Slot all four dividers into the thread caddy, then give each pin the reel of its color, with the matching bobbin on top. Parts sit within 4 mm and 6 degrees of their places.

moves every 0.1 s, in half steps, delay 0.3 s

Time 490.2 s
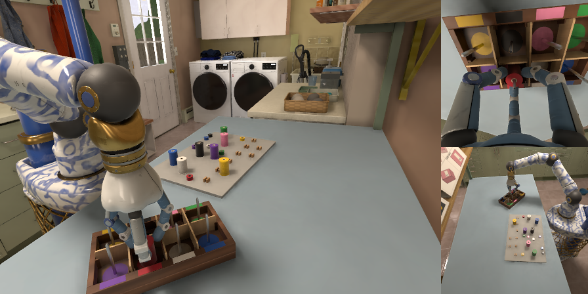C523 R464577331501600502597500477033t500476646i521512646m479511646e391505366

R504472594500474500500e480466528
R505488604500468502500e481470525
R505496604500464502500
R506504599502462500500
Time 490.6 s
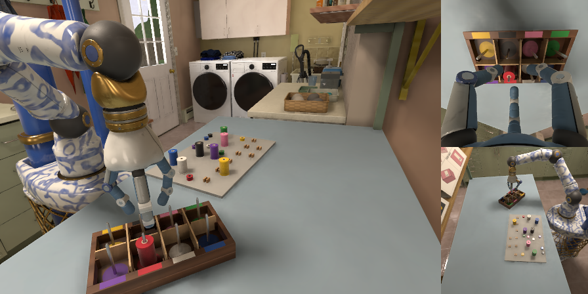C523 R465565340501600501599499485047t500469647i528516647m473515647e389497371

R505508596502464500500
R504508594502464500500e498490511
R506506591502464501500e502494508
R506508591500464500500e508494508
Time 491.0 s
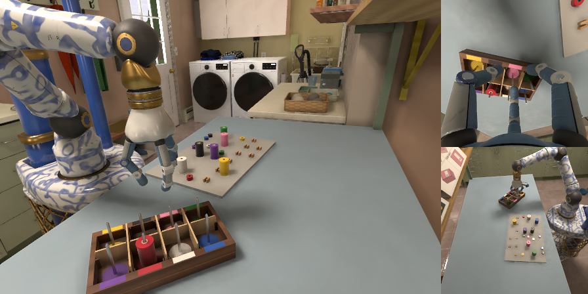C523 R466564362501600501599499511047t500469647i527516646m473515647e386491377

R505508596500464500500e512494507
R504510600502464500500
R506514601502466500500
R506518599502468501500
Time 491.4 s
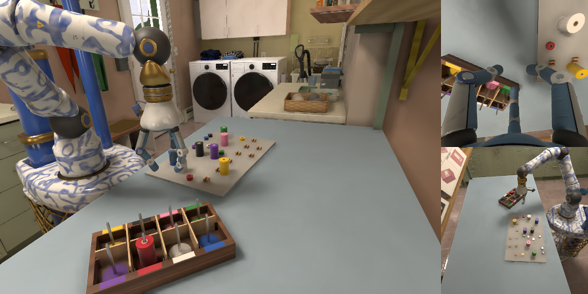C523 R467565382501600500593499537047t500469647i527516646m473515647e386489380

R505522589502474501500
R504528565502482500500
R502530543500490500500
R501520520500496500500
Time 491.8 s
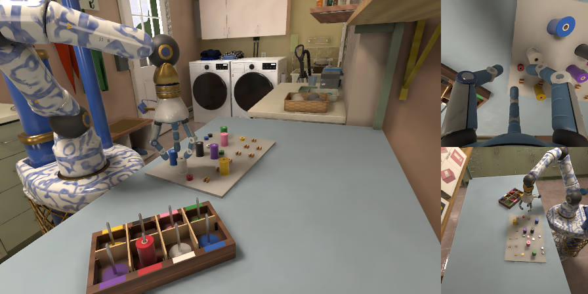C523 R468568404500600500580500560047t500469647i527516646m473515647e391487382

hold
hold
hold
R501516498502500500500t500503500i498499500m503499500e503510489
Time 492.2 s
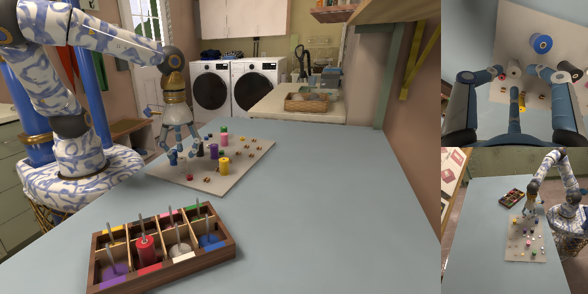C523 R469574415500600500574500567047t500469647i527516646m473515647e397487384

R501530498t500505500i496498500m505498500e509514485
R501530498t500505500
R498520500t500505500i496498500m505497500
R498508500t500505500i496498500m505497500
